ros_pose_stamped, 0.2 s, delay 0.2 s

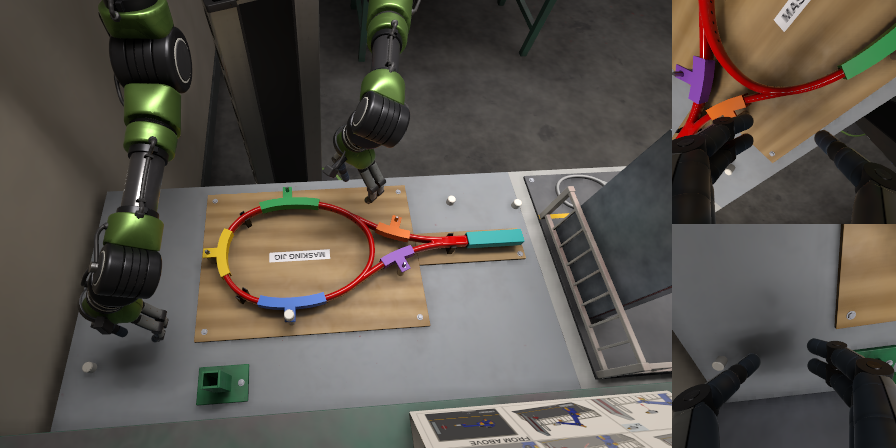R 449 -450 75, 16 -6 -99, 37 93 0, 48, tips 0 -33 145, 12 32 147, -12 32 147. L 325 60 115, 16 8 -98, -91 -36 -18, 63, tips 0 41 145, 12 -39 147, -12 -39 147. Base. Camera 731 -178 825, -42 19 -89, 38 92 2
right_pose: {position: {x: 0.4492, y: -0.4503, z: 0.0752}, orientation: {x: 0.187, y: 0.979, z: -0.015, w: 0.083}}
right_gripper: {position: 0.0482}
right_thumb: {thumb_x: 0.0000, thumb_y: -0.0333, thumb_z: 0.1452}
right_index: {index_x: 0.0115, index_y: 0.0320, index_z: 0.1467}
right_middle: {middle_x: -0.0115, middle_y: 0.0319, middle_z: 0.1466}
left_pose: {position: {x: 0.3253, y: 0.0601, z: 0.1152}, orientation: {x: -0.825, y: 0.559, z: -0.042, w: 0.078}}
left_gripper: {position: 0.0631}
left_thumb: {thumb_x: 0.0000, thumb_y: 0.0408, thumb_z: 0.1450}
left_index: {index_x: 0.0115, index_y: -0.0395, index_z: 0.1466}
left_middle: {middle_x: -0.0115, middle_y: -0.0394, middle_z: 0.1469}
base: {forward: 0.0000, left: 0.0000, turn_left: 0.000}

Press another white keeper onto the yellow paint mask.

right_pose: {position: {x: 0.4538, y: -0.5624, z: 0.0576}, orientation: {x: 0.285, y: 0.954, z: -0.025, w: 0.085}}
right_gripper: {position: 0.0480}
right_thumb: {thumb_x: 0.0000, thumb_y: -0.0334, thumb_z: 0.1451}
right_index: {index_x: 0.0115, index_y: 0.0321, index_z: 0.1467}
right_middle: {middle_x: -0.0115, middle_y: 0.0325, middle_z: 0.1464}
left_pose: {position: {x: 0.3253, y: 0.0599, z: 0.1152}, orientation: {x: -0.825, y: 0.559, z: -0.042, w: 0.078}}
left_gripper: {position: 0.0638}
left_thumb: {thumb_x: 0.0000, thumb_y: 0.0415, thumb_z: 0.1451}
left_index: {index_x: 0.0115, index_y: -0.0397, index_z: 0.1466}
left_middle: {middle_x: -0.0115, middle_y: -0.0398, middle_z: 0.1469}
base: {forward: -0.0001, left: -0.0001, turn_left: 0.000}
